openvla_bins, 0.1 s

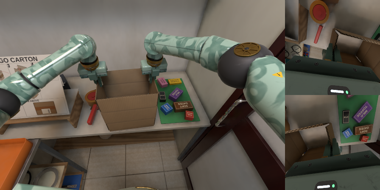R 49 -74 635, -1 56 83, 99 -13 10, 3. L -213 -54 614, -2 57 82, 99 -13 11, 3. Base. Head 5 49. Camera 672, 0 -66 -75

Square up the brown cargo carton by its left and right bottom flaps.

128 128 128 127 128 128 1 128 128 128 129 128 128 0 128 128 128 128 128
